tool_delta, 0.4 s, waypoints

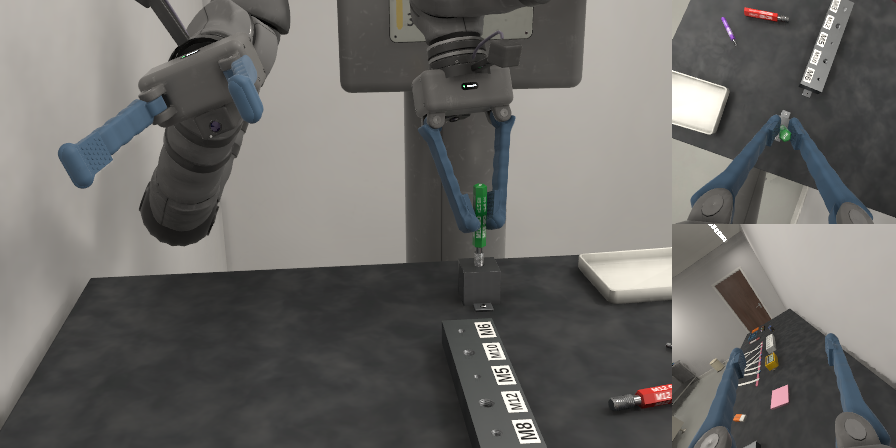R -134 151 608, -9 7 -99, -93 34 11, 124. L 142 326 873, 10 92 -39, -97 1 -23, 11. Camera 421, -1 35 94, 100 4 0

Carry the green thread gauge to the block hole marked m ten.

R500500500500500500500 L499499498523500446489
